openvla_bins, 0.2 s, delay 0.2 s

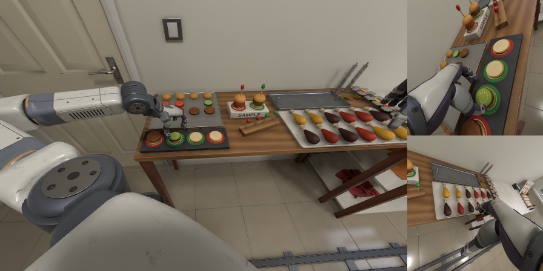R 460 -59 342, 0 68 73, 61 -58 54, 96, tips 15 -12 123, 21 106 124, 4 106 125, -13 107 122, -28 104 102. L -113 -24 587, 0 68 73, -66 55 -51, 65, tips 15 -4 124, 24 -84 126, 7 -84 125, -10 -41 61, -22 -40 55. Base. Head 38 47. Camera 474, 0 -68 -73

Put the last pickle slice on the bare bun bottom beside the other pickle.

128 128 128 128 128 128 255 128 128 128 128 128 128 128 128 128 128 128 128 128 128 128 146 103 152 128 128 128 176 128 128 128 128 128 128 128 128 128 128 128 128 128 128 128 128 128 128 128 128
